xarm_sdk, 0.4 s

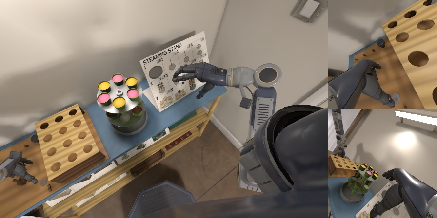R 410 -230 313, 35 45 -82, 50 65 57, 96, tips 15 -12 123, 21 106 124, 4 106 125, -13 107 122, -28 104 102. L 409 461 47, -17 -18 -97, -90 -38 23, 68, tips 15 9 124, 15 -104 124, 7 -43 74, -10 -40 65, -22 -39 58. Base. Camera 98 -23 734, 51 -19 -84, -34 -94 0
right.set_servo_cartesian([409.6, -229.5, 313.5, 145.1, 0.0, 142.3])
right.set_gripper_position(850)
right.move_thumb(14.9, -12.0, 123.1)
right.move_index(21.1, 105.7, 124.2)
right.move_middle(4.0, 106.3, 125.3)
right.move_ring(-12.5, 106.7, 121.6)
right.move_little(-28.1, 104.4, 102.2)
left.set_servo_cartesian([409.0, 460.8, 47.1, 166.8, -5.3, -66.0])
left.set_gripper_position(602)
left.move_thumb(15.2, 9.5, 123.9)
left.move_index(15.0, -103.7, 124.4)
left.move_middle(6.6, -43.4, 73.8)
left.move_ring(-10.0, -40.2, 64.7)
left.move_little(-21.7, -39.3, 58.5)
base.move(0.0, 0.0, 0.0)

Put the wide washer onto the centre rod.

right.set_servo_cartesian([409.9, -229.5, 313.3, 145.0, 0.0, 142.3])
left.set_servo_cartesian([401.1, 458.0, 58.3, 169.0, -4.4, -67.7])
left.set_gripper_position(471)
left.move_thumb(15.1, -1.6, 123.9)
left.move_index(15.2, -92.4, 125.1)
left.move_middle(6.6, -43.4, 73.3)
left.move_ring(-10.0, -40.2, 65.8)
left.move_little(-21.6, -39.3, 59.0)
